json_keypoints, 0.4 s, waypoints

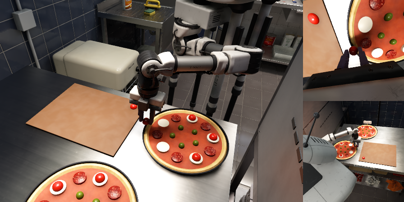R 653 212 74, 1 0 -100, -49 87 -1, 28. Base. Camera 1020 640 614, -52 -58 -63, -76 64 4
{"arm": {"points": [652.3, 212.8, 194.1, 665.0, 191.5, 74.3, 641.7, 233.0, 73.9]}, "base": [0.0, 0.0, 0.000]}

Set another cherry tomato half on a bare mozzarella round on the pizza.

{"arm": {"points": [657.5, 302.5, 182.2, 669.6, 282.9, 62.3, 647.5, 322.3, 62.2]}, "base": [-0.1, 0.0, 0.000]}
